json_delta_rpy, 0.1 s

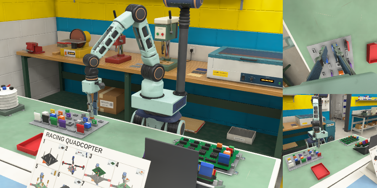R 392 -162 111, 0 1 -100, 100 2 0, 23. Base. Camera 1628 828 744, -83 -47 -32, -50 87 2

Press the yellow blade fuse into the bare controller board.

{"arm": {"position": {"x": -1.2, "y": -23.2, "z": 0.1}}}
